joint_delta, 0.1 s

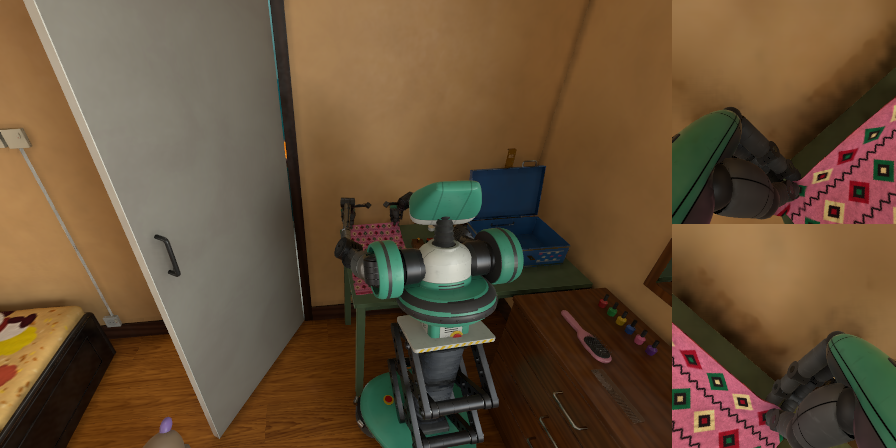R joints 77 1 -38 49 20 -69 24, 749 -53 67, 0 -1 -100, 100 7 0, 0, tips 15 36 124, 22 49 125, 5 48 126, -13 48 122, -28 49 109. L joints 76 14 -31 48 34 -66 1, 763 182 67, -1 0 -100, -98 21 0, 0, tips 13 -40 125, 21 -50 126, 3 -49 126, -12 -47 122, -27 -49 110. Torso joints 159. Base. Camera -769 475 1080, 83 -11 -54, -15 -99 -3

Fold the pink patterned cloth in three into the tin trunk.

R480528504602498453508501t503524491i498489495m500493496r500500500l500500500 L476532511601502460522500t505474489i499514494m502508495r500499500l500499500 B500500500
